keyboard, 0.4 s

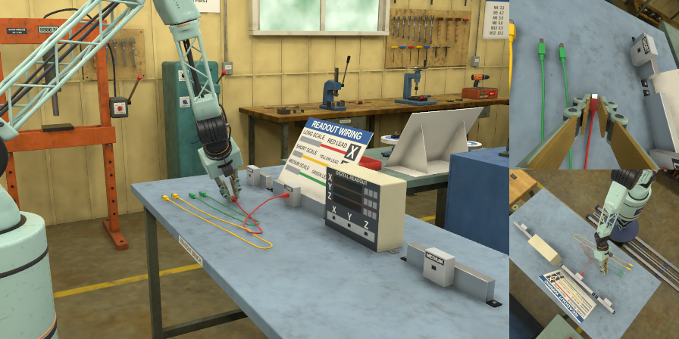R -86 503 1711, 13 78 61, 89 -36 27, 17. Base. Camera 537, 0 24 97, 100 1 0

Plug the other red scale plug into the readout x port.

> d6 r1 w2 k3 j9
